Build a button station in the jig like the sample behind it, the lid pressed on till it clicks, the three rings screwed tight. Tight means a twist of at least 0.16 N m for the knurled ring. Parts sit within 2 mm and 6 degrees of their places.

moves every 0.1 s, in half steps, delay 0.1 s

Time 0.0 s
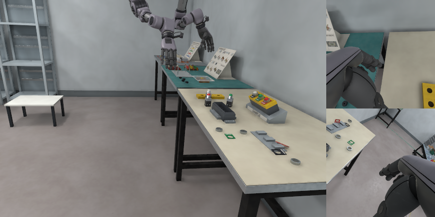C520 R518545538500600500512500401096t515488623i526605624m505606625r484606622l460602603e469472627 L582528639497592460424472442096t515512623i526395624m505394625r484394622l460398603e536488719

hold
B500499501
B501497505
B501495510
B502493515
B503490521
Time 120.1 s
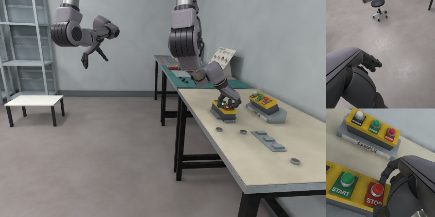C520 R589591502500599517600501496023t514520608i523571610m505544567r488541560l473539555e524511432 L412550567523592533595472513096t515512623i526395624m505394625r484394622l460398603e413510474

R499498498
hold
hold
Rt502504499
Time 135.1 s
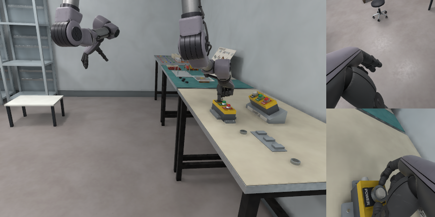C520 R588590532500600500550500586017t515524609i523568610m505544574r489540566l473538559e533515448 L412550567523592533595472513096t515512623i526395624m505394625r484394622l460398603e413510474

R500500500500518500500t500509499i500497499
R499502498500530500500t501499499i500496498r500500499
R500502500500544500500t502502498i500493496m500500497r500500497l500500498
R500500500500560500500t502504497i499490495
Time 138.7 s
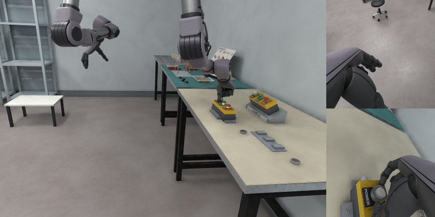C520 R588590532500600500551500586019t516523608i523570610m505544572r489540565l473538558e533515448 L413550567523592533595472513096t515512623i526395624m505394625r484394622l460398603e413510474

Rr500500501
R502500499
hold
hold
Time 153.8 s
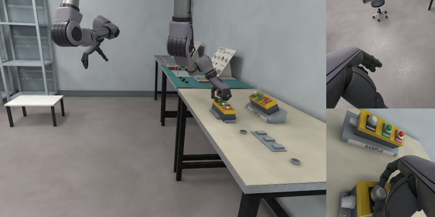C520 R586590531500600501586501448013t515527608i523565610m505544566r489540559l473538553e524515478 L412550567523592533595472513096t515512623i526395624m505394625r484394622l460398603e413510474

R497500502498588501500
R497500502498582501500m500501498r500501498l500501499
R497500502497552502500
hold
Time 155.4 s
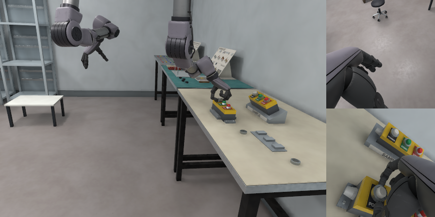C520 R587591531499600499599501516019t514522608i523569610m505545562r488542556l472539552e523517460 L412550567523592533595472513096t515512623i526395624m505394625r484394622l460398603e413510474

R504498502504394500500m500499506r500499505l500499504
R504498502503402501500
R500498504503422501500m500499506r500499505l500499504
R499498503503456501500i500499499
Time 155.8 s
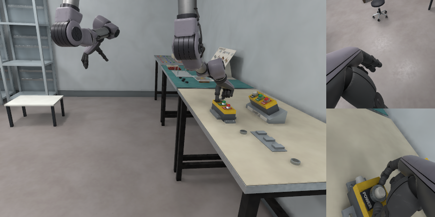C520 R588590532500600499560501580019t515523608i523571610m505544568r489541560l473538555e532515449 L412550567523592533595472513096t515512623i526395624m505394625r484394622l460398603e413510474

Rm500500503r500500503l500500502
R500500500501498502500m500500503r500500503l500500502
Rm500500503r500500503l500500502
Rm500500503
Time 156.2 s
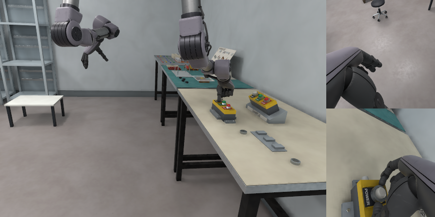C520 R588590532500600500550500587019t515523608i523570609m505543572r489540564l473538558e533515448 L412550567523592533595472513096t515512623i526395624m505394625r484394622l460398603e413510474

Rt500502500i500497500r500500502l500500501
R501500502500502500500t500506500i499494500
R501500502500508500500t500509500i499491500
R500500500500518500500t500509500i499495500
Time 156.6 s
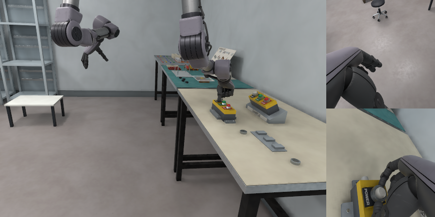C520 R588590532500600500551500586014t515526608i523566610m505543574r489540566l473538559e533515448 L412550567523592533595472513096t515512623i526395624m505394625r484394622l460398603e413510474

R499500498500530500500t501500499i500499499r500500499
R499500498500544500500t502503498i500496497m500500497r500500497l500500498
R499502498500560500500t502505496i499492495
R497500499499576498500m500500497r500500497l500500497
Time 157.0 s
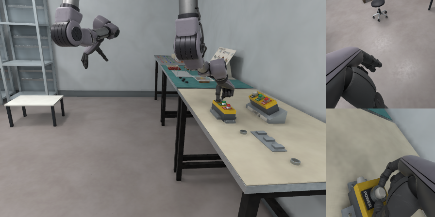C520 R588590532499600500572501569014t515526608i523566609m505543573r489541564l473538558e529515450 L412550567523592533595472513096t515512623i526395624m505394625r484394622l460398603e413510474

R497500499499584498500t501509497i499491497m500500497r500500497
R497500499499588498500m500500497l500500498
R497500499499588498500m500500497r500500497l500500498
R497500499500590500500t503509498m500500497r500500497l500500498
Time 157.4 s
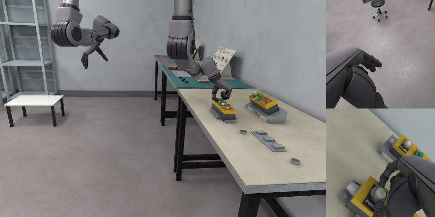C520 R587590532500600500600500507013t514526608i522565609m505544568r489541561l473538555e522517463 L412550567523592533595472513096t515512623i526395624m505394625r484394622l460398603e413510474

R496500500500588500500
R496500500497590499500m500500497r500501497l500501498
R497500502497588499500
R498500504498586501500
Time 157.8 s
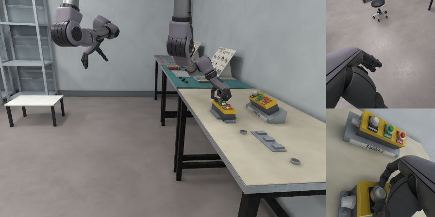C520 R586590531500600501587500451013t514526608i522565610m505544565r488541557l473539553e523516475 L412550567523592533595472513096t515512623i526395624m505394625r484394622l460398603e413510474

R497500502498588501500m500501498r500501499l500501498
R498500504498588501500
R499498503498576501500
R501498502499542503500
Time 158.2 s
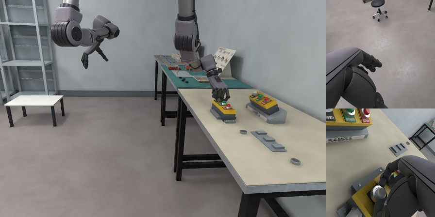C520 R586590532501600501536500407013t514526609i522565610m505545563r488542556l472540551e533510494 L412550567523592533595472513096t515512623i526395624m505394625r484394622l460398603e413510474

R500500500
hold
R500500500498500501500
hold
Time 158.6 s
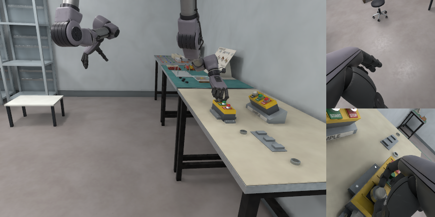C520 R586590532500600500531500405013t515526609i522565610m505545563r488542556l472540551e535509496 L412550567523592533595472513096t515512623i526395624m505394625r484394622l460398603e413510474

hold
R500500500500492500500t501505498i499495498
R500500500500478500500t500501500i500499500
R502500499500440500500t500499500i500501500
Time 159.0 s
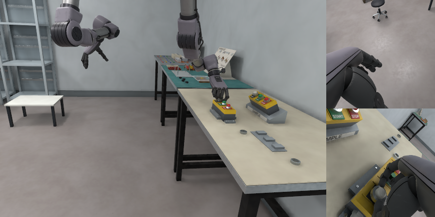C520 R586590532500600500535500406013t515526609i522565610m505545563r488542556l472540551e534509496 L412550567523592533595472513096t515512623i526395624m505394625r484394622l460398603e413510474

R502502496500402500500
R501502494500382500500t500499500i500501500
R504502495502378499500t500499500
R506500498502378499500t499496500i500503499
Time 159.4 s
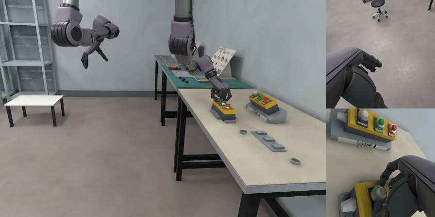C520 R587591532499600500592501461016t515524609i523567610m505545563r488542556l472540551e523516475 L412550567523592533595472513096t515512623i526395624m505394625r484394622l460398603e413510474

R504500500502378499500t500496500
R504500502503382501500t500498500m500500501
R506498501503386501500t501501499m500499505r500498505l500499504
R506498501503390501500m500500506r500499505
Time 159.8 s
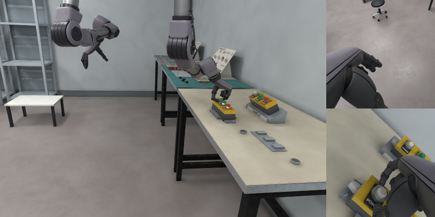C520 R587591532499600499589501545020t515521609i523570609m505544565r488542557l472539552e525516456 L412550567523592533595472513096t515512623i526395624m505394625r484394622l460398603e413510474

R504498502503400501500m500500506r500498506l500499505
R503498505504418500500t500501500m500500506r500499505l500499504
R500498504504456500500r500499504l500499504
R498498501501486502500m500500503r500500503
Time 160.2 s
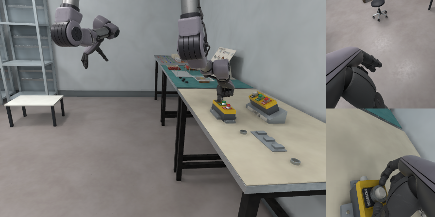C520 R588590533501600500551500586019t515523608i523570609m505544572r489540564l473538558e533515449 L413550567523592533595472513096t515512623i526395624m505394625r484394622l460398603e413510474

Rm500500502l500500502
Rl500500501
Rt500502500i500498500
R500502500500504500500t500506500i499494500
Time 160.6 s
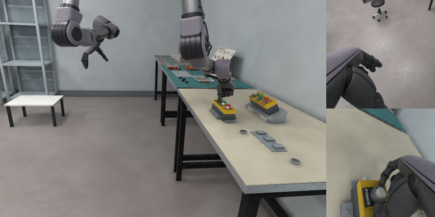C520 R588590532500600500550500587018t515523608i523569609m505544574r489540566l473538559e533515449 L412550567523592533595472513096t515512623i526395624m505394625r484394622l460398603e413510474

R502502499500508500500t500509500i499491500
R499500498500518500500t500506500i499495500
R499500498500530500500t501499499i500499499
R498502497500546500500t502503498i500496497m500500497r500500498l500500498
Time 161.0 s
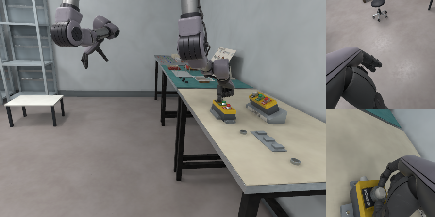C520 R588590532500600500561500579013t514526609i523566610m505544574r489540566l473538559e531515449 L412550567523592533595472513096t515512623i526395624m505394625r484394622l460398603e413510474

R499502498500560500500t502506497i500493496r500500497
R499500498500574500500m500500497l500500497
R496500498499584498500t501508498i499492497m500500497r500500497
R496500498499588498500m500500497r500500497l500500498
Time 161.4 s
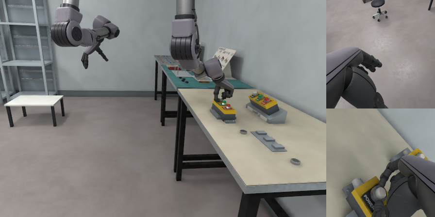C520 R588590532499600500593501537013t515527608i523565609m505544571r489540563l473538556e524516457 L412550567523592533595472513096t515512623i526395624m505394625r484394622l460398603e413510474

R497500499499588498500m500500497l500500498
R497500499499590498500t502508497m500500497r500500497l500500498
R496502500499586498500
R497502499498588501500m500500497r500501497l500501498
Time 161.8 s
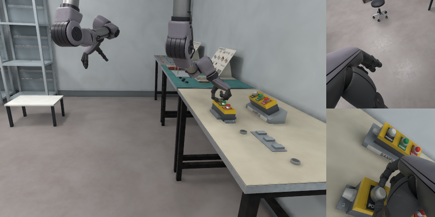C520 R587590531500600501598500482013t514527608i523565609m505544567r489540559l473538554e522517467 L412550567523592533595472513096t515512623i526395624m505394625r484394622l460398603e413510474

R496500500498588501500
R496500500498590501500i499492497m500500497l500501498
R497500502498590501500m500501498r500501499l500501498
R499500503498588501500
